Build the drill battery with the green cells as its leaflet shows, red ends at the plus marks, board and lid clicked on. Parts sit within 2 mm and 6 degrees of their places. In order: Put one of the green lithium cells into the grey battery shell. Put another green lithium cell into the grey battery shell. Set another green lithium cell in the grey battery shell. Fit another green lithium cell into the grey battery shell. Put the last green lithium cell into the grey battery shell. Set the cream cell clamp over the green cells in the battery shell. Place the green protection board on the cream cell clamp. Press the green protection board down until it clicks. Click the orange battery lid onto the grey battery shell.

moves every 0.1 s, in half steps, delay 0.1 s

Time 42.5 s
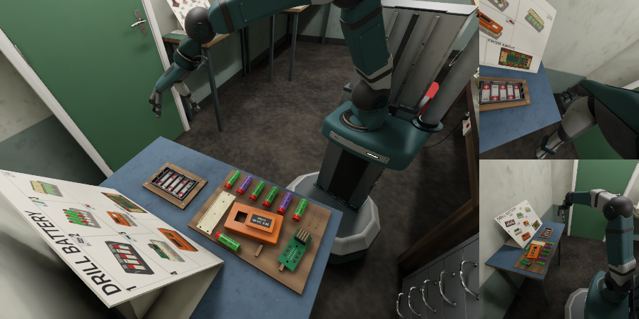C546 R446586386500600501401500486096t515488623i521606624m504606625e561523404

hold
R500496500
R500486500e500486500
R500472500e500470500
R500462500e500460500
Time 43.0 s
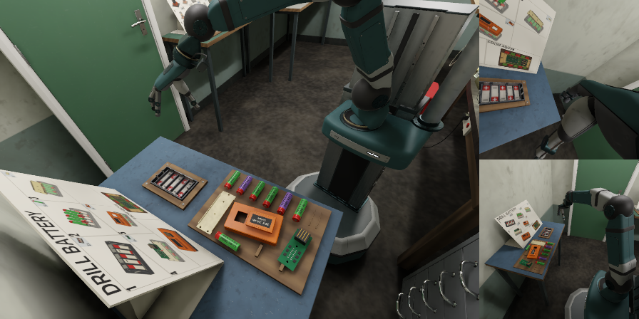C546 R446584386500600501401500486096t515488623i521606624m504606625e561522404

R500454500e500458500
R500446500e502458501
R500454500e500460500
R500460500e500460500
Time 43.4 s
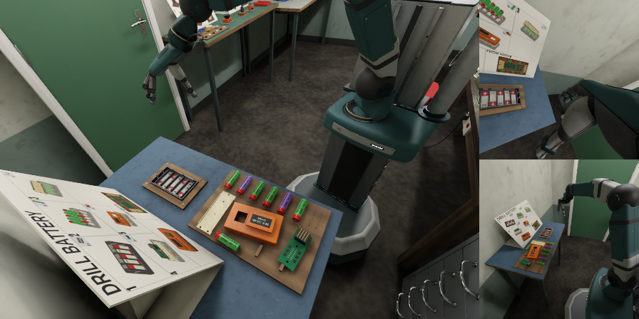C546 R446572386500600501401500486096t515488623i521606624m504606625e561510404

R500462500e500460500
R500460500e500460500
R500460500e500460500
R500462500e500460500
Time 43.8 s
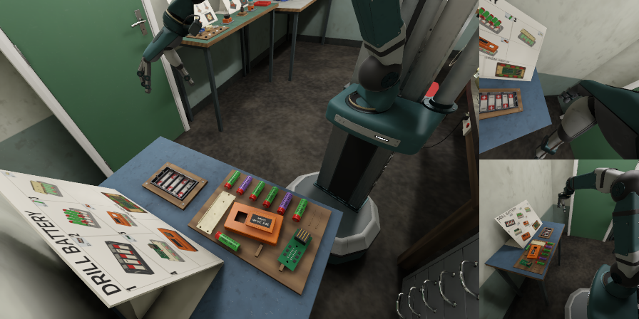C546 R446564386500600501401500486096t515488623i521606624m504606625e561502404

R500460500e500460500
R500460500e500460500
R500460500e500460500
R500462500e500460500
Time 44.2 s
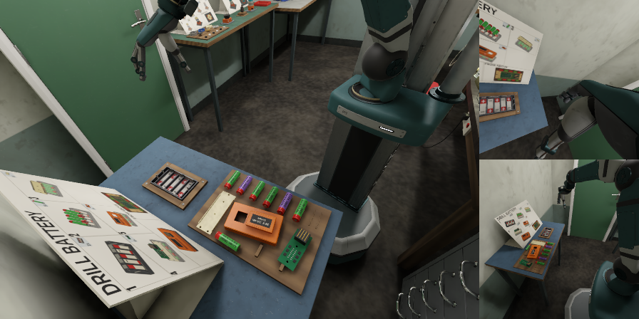C546 R446555386500600501401500486096t515488623i521606624m504606625e561493404

R500468500e500460500
R500480500e498468499
hold
R500500500
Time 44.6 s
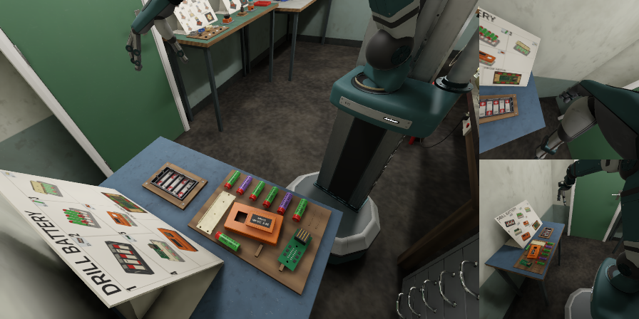C546 R446550386500600501401500486096t515488623i521606624m504606625e561487404

hold
hold
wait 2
Ri498500500m500487500
Ri496500500m500461491
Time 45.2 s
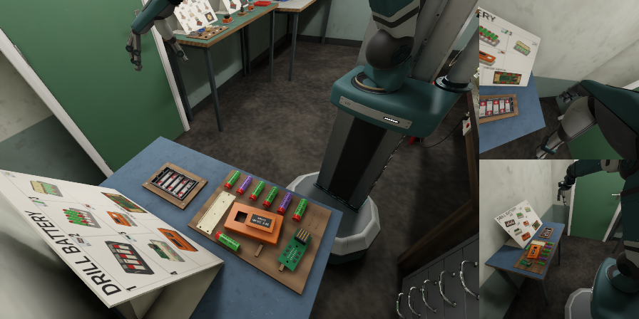C546 R446550386500600501401500486096t515488623i521606624m504604625e561487404

Ri495500500m501443468
Rm502453454
Ri498500500m502477459
Rm501494478
